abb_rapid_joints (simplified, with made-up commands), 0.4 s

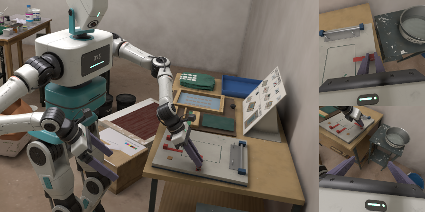R joints -21 69 29 120 -88 64 -23, 450 -341 993, 54 45 -71, 64 -77 0, 128. L joints 83 -3 -103 58 -129 71 88, 664 -5 886, 60 15 -79, 24 -97 0, 19. Torso joints 378. Base. Camera 971 -1179 1719, -36 82 -45, 89 44 9
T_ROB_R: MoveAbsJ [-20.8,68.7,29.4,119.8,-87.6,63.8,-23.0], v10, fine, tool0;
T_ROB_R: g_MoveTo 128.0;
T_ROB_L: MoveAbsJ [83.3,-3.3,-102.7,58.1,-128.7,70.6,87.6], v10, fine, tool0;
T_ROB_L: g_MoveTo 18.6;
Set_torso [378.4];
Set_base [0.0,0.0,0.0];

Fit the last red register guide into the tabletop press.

T_ROB_R: MoveAbsJ [-20.8,68.7,29.4,119.8,-87.5,63.8,-23.0], v10, fine, tool0;
T_ROB_L: MoveAbsJ [82.7,-3.2,-103.0,57.8,-128.9,69.9,87.4], v20, fine, tool0;
T_ROB_L: g_MoveTo 0.0;
